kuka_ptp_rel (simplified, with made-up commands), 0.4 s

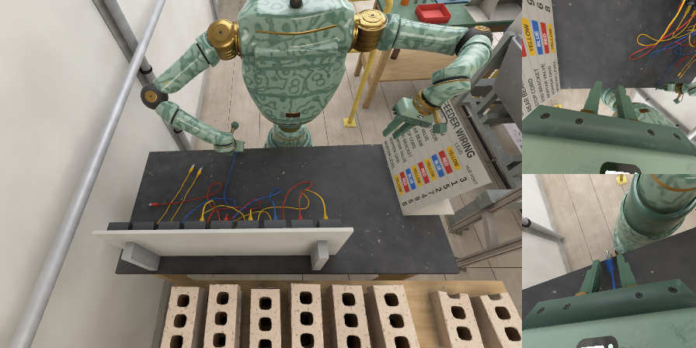R joints 64 61 -108 120 105 -82 -89, 192 -260 22, -49 7 -87, 15 99 0, 29. L joints 89 77 -73 121 142 -105 75, 373 293 313, -1 -34 -94, -5 -94 34, 26. Torso joints 378. Base. Camera 893 -74 969, -51 -6 -86, 0 100 -7

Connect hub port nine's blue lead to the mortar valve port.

R: PTP_REL {A1 -0.88, A2 -0.66, A3 0.01, A4 -1.29, A5 -0.65, A6 0.81, A7 -0.77}
L: PTP_REL {A1 0.02, A2 -0.13, A3 -0.02, A4 -0.08, A5 -0.01, A6 -0.04, A7 0.07}
